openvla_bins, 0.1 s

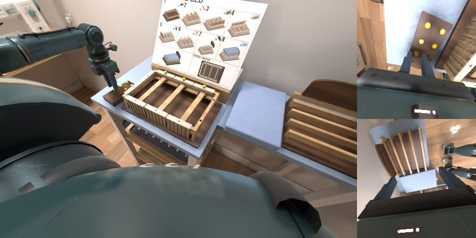R 490 -112 235, 0 62 78, -52 67 -53, 110. L -298 -153 638, -1 63 78, 85 41 -33, 24. Base. Head 31 52. Camera 464, 0 -62 -78

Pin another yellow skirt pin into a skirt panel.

128 128 128 128 128 128 255 128 131 131 128 128 128 56 128 128 128 128 128
